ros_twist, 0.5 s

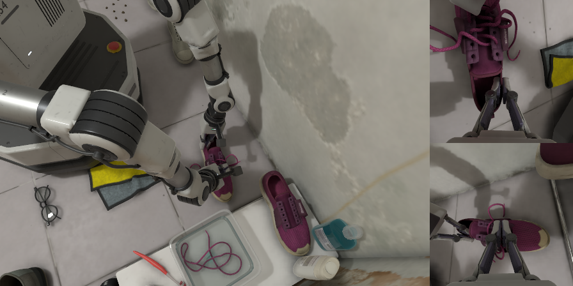R 632 -72 105, 25 63 -74, 65 -67 -35, 2. L 538 6 63, -11 -35 -93, -85 -45 27, 4. Camera 648 -360 947, -8 40 -91, 95 32 5

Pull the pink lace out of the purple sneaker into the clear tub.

right_twist: {linear: {x: -0.001, y: -0.006, z: 0.010}, angular: {x: 0.00, y: 0.00, z: 0.00}}
right_gripper: {position: 0.000}
left_twist: {linear: {x: 0.000, y: 0.000, z: 0.000}, angular: {x: 0.00, y: 0.00, z: 0.00}}
left_gripper: {position: 0.000}
